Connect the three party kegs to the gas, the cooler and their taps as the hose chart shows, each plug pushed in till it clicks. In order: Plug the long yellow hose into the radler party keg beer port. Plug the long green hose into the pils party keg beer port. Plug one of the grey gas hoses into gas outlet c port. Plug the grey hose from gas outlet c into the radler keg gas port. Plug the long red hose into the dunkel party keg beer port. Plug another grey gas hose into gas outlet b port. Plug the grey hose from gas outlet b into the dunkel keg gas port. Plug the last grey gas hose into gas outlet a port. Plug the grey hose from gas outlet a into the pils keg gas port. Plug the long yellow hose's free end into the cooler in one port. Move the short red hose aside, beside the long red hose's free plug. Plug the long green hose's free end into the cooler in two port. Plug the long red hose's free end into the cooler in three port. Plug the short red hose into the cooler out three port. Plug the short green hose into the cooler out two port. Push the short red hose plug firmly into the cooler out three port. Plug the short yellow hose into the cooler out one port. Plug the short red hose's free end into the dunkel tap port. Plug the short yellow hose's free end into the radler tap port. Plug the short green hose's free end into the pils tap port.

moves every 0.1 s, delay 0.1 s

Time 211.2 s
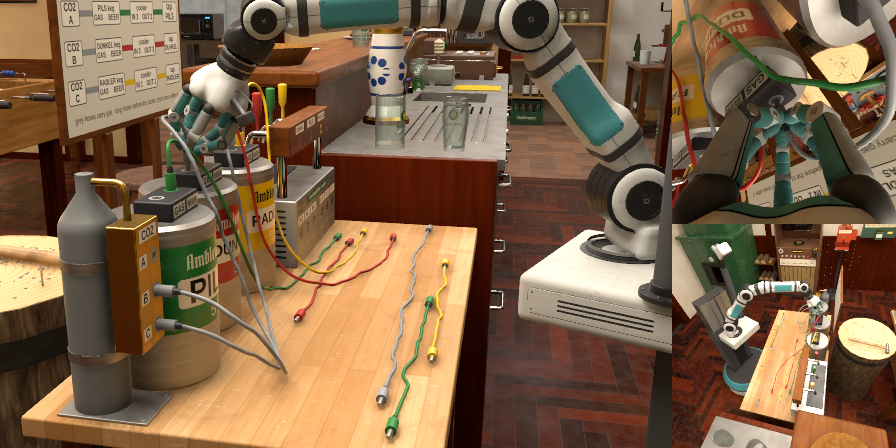C516 R440554575448584515421446528009t500488643i511496643m509509643r491510644l488496642e574502574

R501507501t500515490i478507484m484482483r517481482l521507485
R501510501499500498500t500516490i477507483m484481482r517480481l522507484
R501513501499500497500
R500512501t500515490
R501513500i477507483r517479481
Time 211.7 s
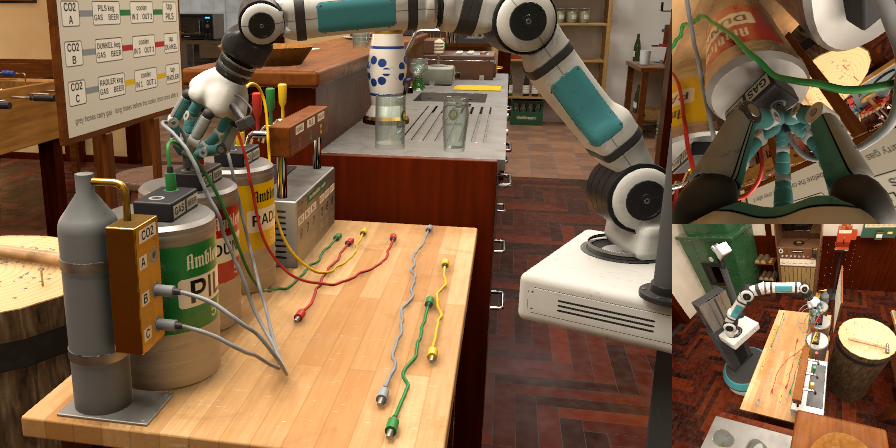C516 R440556575449585515420447528008t500490643i510497643m509509643r491510644l489497642e573503574

R502513500501500500500
R502513500501500502500
R503509500501500503500
R504509500501500503500
R503505500500500500500
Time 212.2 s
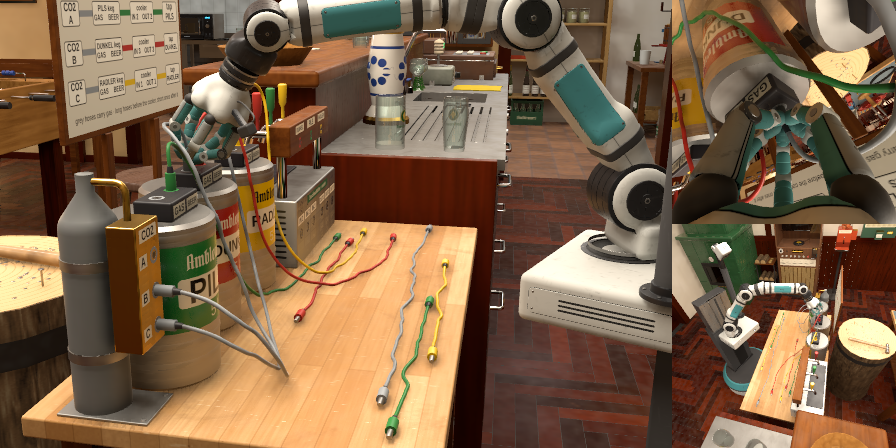C516 R440557575446583516422444528008t500490642i510498643m509509643r491510644l489497642e575502574

R501501501499500497500
R501497501499500496500
R501494501499500497500
R501494501
hold
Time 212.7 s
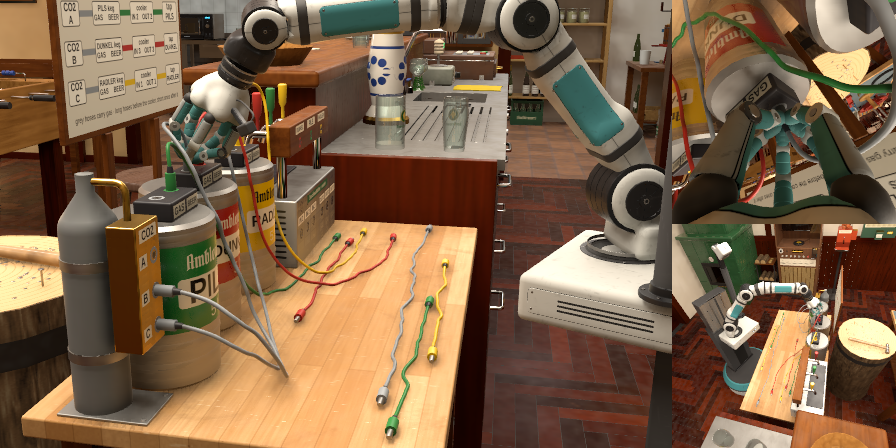C516 R440557575448584515421446528008t500490643i510497643m509509643r491510644l489497642e574502574

hold
R502497500t500512491i480506484m485483484r516482483l519506486
R502498500t500501497i493502494m493495494r508493493l506502495
Rt500488502i509497501m503508501r497507500l491497502
Rt500484504i515495503m507514503r494512502l486496504
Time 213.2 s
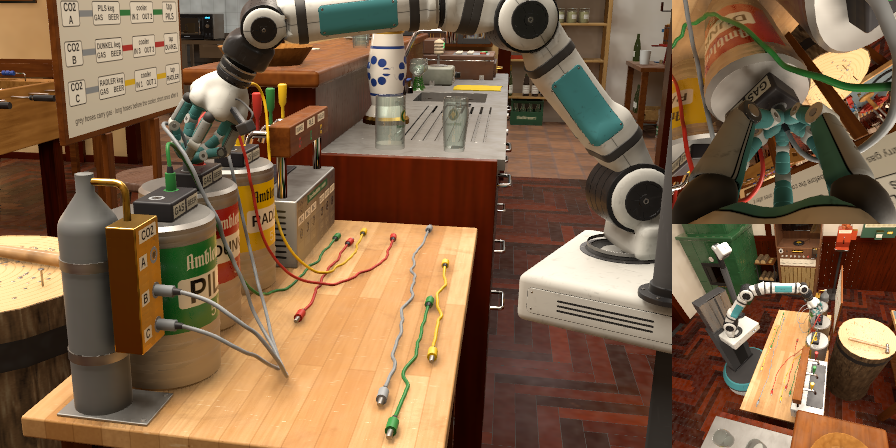C516 R440557575448584515421446528009t500489643i511496643m509508643r491509644l489496642e574502574

Rt500484505i516495505m507515504r493514503l484496505
Rt500493502i510497503m507513503r495509503l491497503
R501499500i504499501m505510502r498503501
Rm504508502
hold
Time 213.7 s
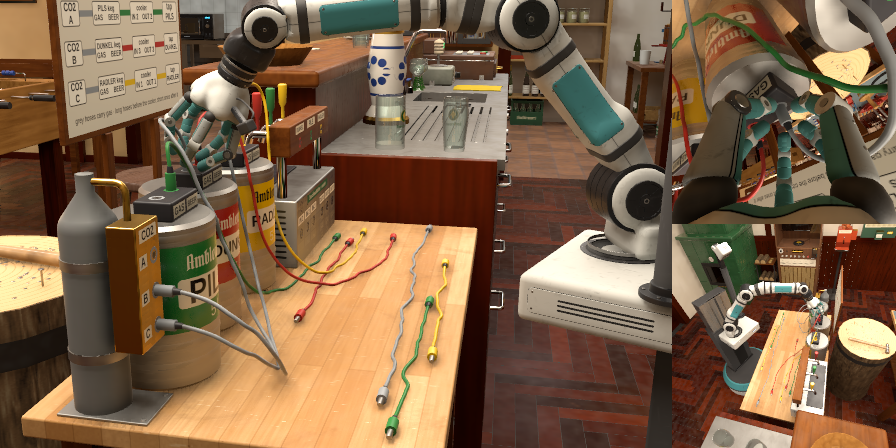C516 R440557575448584515421446528039t500473647i526491647m516522646r484523647l474491647e575502574

hold
R504493500t500496500i503499500m504507500r498503500l496499500
R508487498t500495500i505499500m506508500r497504500l495499500
R513479496
R516473495
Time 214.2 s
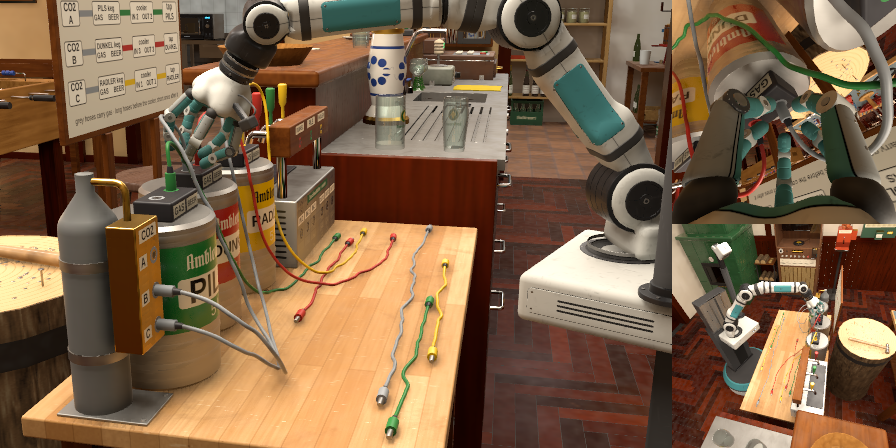C516 R441555575448584515421446528046t500470647i528491646m519527647r483524647l472491647e576501574

R520468495m503504500
R523467494500501500500m501502500
R528471490498504499500m500500499
R533480485496507497500m497496500
R539491480494512496500m497495500
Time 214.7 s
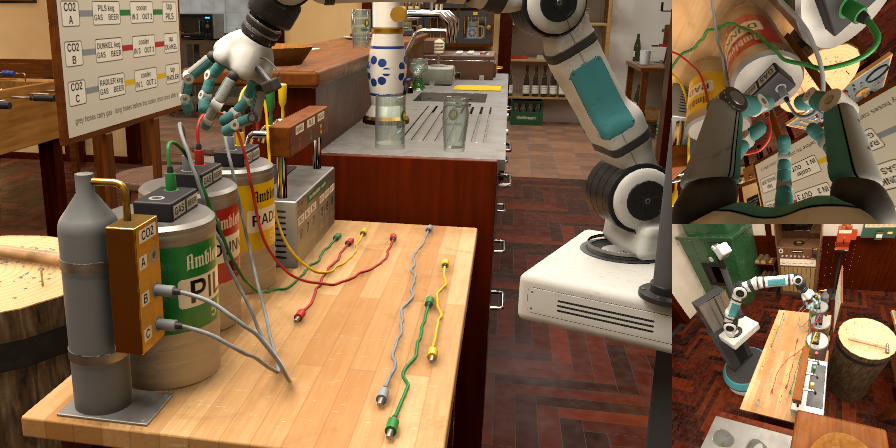C516 R452539571449584515421446531053t500468647i531490647m522532647r481526647l469490647e585495573

R542501476493515495500
R539512474492516495500
R534522474492517494500
R531529474492517494500
R528532474492517494500
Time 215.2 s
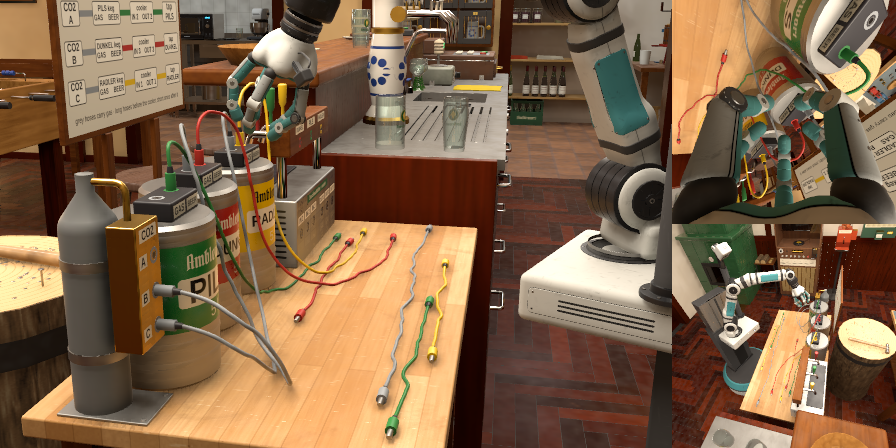C516 R472543558460590516429458557049t500468647i531490647m520527647r481526647l469490647e596491571

R527534474491517495500
R526535474491517495500
R525535474492517494500
R524537474492517494500
R525538474492517495500
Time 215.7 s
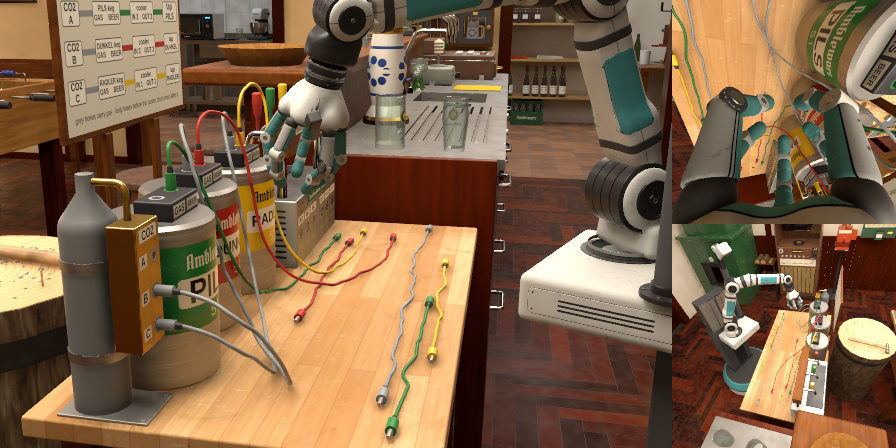C516 R486562544474596513449475582049t500468647i531490647m519527647r481526647l469490647e599490569

R525537474492517495500
R525537474491516495500
R525538474491516495500
R525538474492517495500
R525538473492517495500
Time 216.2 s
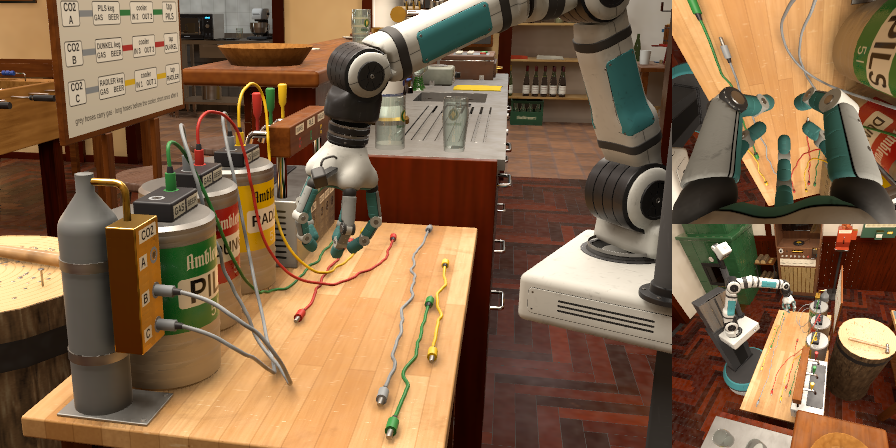C516 R500583529486599505476492597049t500468647i531490647m519527647r481526647l469490647e598491566

R524538474492517495500
R524539475492517495500
R523537477493515495500
R520533479493513496500
R515528484495511497500
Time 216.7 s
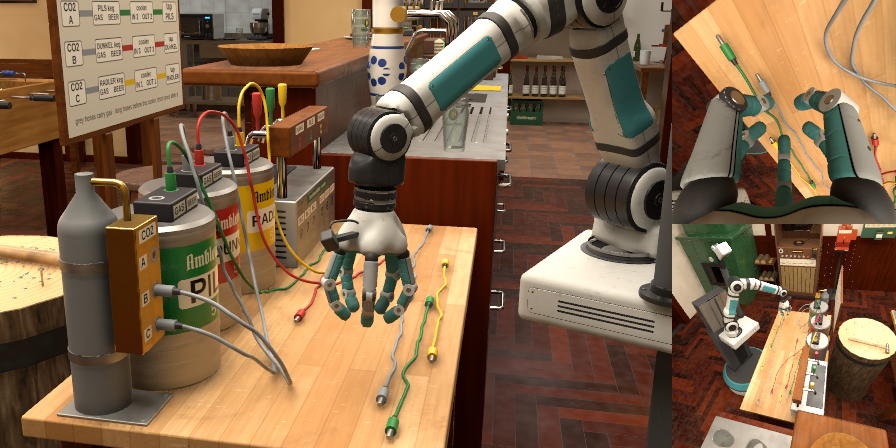C516 R513604514495600494508506600049t500468647i531490647m519527647r481526647l469490647e595493561

R511524488496508498500
R507520493
R502516497499501500500
R500512499
R501507500
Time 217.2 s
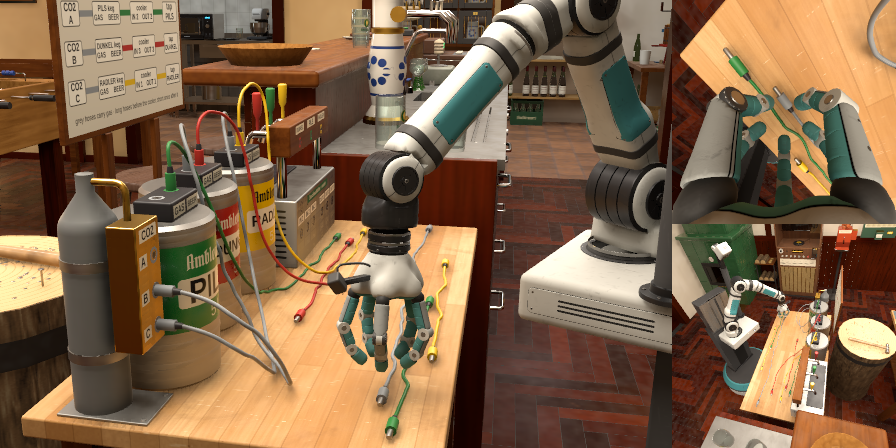C516 R517617508497599489520511597049t500468647i531490647m519527647r481526647l469490647e591496557

R501503500
hold
hold
R501500501
hold
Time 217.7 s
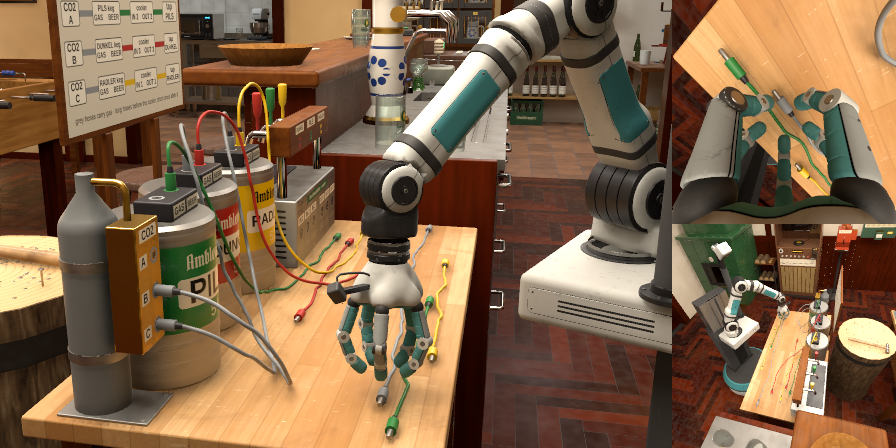C516 R517620508497599489520511597049t500468647i531490647m519527647r481526647l469490647e590496556

hold
hold
hold
R500503501500500495500
R499508502501500490500
